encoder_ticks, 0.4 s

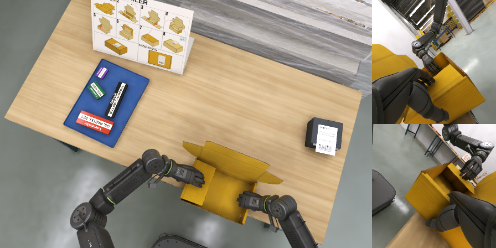R joints 45 39 -59 96 86 -68 -55, 457 -97 817, 0 -1 -100, -10 99 -1, 6, tips 14 31 105, 18 48 104, 3 51 104, -11 52 101, -24 52 92. L joints 27 44 -31 102 96 -70 -58, 455 136 879, 1 -30 -96, -7 95 -30, 67, tips 12 -1 105, 18 -80 105, 3 -82 105, -10 -78 102, -23 -78 91. Torso joints 713. Base. Camera 311 113 2165, 26 9 -96, 36 -93 1
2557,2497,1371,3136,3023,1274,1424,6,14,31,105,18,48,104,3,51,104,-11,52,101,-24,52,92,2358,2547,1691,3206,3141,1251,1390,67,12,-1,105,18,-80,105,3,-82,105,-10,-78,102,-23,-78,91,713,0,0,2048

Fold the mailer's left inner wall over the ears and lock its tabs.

2554,2494,1372,3130,3028,1276,1418,0,14,48,99,17,43,102,3,51,104,-11,52,101,-23,52,92,2463,2559,1555,3197,3078,1242,1442,55,13,-7,105,18,-70,105,3,-74,105,-10,-70,102,-23,-71,91,712,0,0,2048
